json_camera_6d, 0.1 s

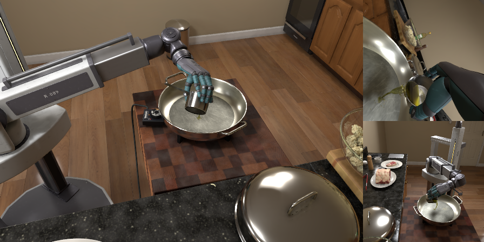R 57 -73 943, -1 100 8, 76 6 -65, 72, tips 16 2 123, 21 91 122, 4 88 123, -12 84 120, -28 84 106. Camera 737, 0 -73 -69
{"arm": {"position": [0.057, -0.073, 0.943], "rotation": [0.651, -0.056, 0.757, 0.759, 0.062, -0.648], "gripper": 0.072, "thumb": [0.016, 0.002, 0.123], "index": [0.021, 0.091, 0.122], "middle": [0.004, 0.088, 0.123], "ring": [-0.012, 0.084, 0.120], "little": [-0.028, 0.084, 0.106]}}

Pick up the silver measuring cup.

{"arm": {"position": [0.059, -0.077, 0.943], "rotation": [0.623, 0.034, 0.782, 0.782, 0.004, -0.623], "gripper": 0.058, "thumb": [0.016, 0.026, 0.121], "index": [0.020, 0.072, 0.123], "middle": [0.004, 0.088, 0.123], "ring": [-0.012, 0.084, 0.120], "little": [-0.028, 0.084, 0.106]}}
